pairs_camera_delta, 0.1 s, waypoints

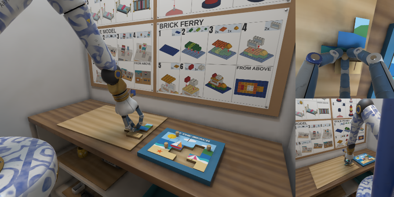R -56 120 708, 29 82 50, 66 21 -72, 9, tips 0 -12 146, 11 6 146, -11 7 146. Base. Camera 350, -1 -96 -28

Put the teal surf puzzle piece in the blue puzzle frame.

position x=+0 y=+0 z=+0 grip=-9 thumb thumb_x=+0 thumb_y=+13 thumb_z=-7 index index_x=-14 index_y=-9 index_z=-9 middle middle_x=+15 middle_y=-10 middle_z=-9
